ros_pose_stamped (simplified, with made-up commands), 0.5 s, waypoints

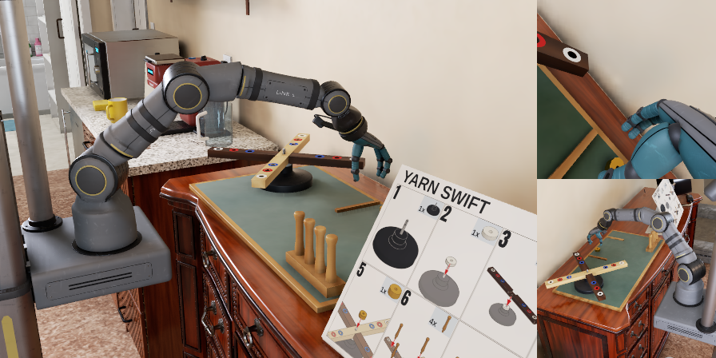R 642 -137 100, -1 -4 -100, 100 4 -1, 54, tips 13 6 105, 18 72 106, 3 72 105. Base. Camera -118 -1275 565, 38 86 -33, 91 -41 -2
pose: {position: {x: 0.6423, y: -0.1370, z: 0.0997}, orientation: {x: 0.693, y: 0.721, z: -0.017, w: 0.012}}
gripper: {position: 0.0535}
thumb: {thumb_x: 0.0126, thumb_y: 0.0059, thumb_z: 0.1047}
index: {index_x: 0.0176, index_y: 0.0720, index_z: 0.1056}
middle: {middle_x: 0.0029, middle_y: 0.0720, middle_z: 0.1055}
base: {forward: 0.0000, left: 0.0000, turn_left: 0.000}

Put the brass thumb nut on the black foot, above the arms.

pose: {position: {x: 0.6637, y: -0.1854, z: 0.0744}, orientation: {x: 0.645, y: 0.764, z: -0.002, w: 0.000}}
gripper: {position: 0.0534}
thumb: {thumb_x: 0.0129, thumb_y: 0.0061, thumb_z: 0.1046}
index: {index_x: 0.0172, index_y: 0.0727, index_z: 0.1055}
middle: {middle_x: 0.0029, middle_y: 0.0722, middle_z: 0.1055}
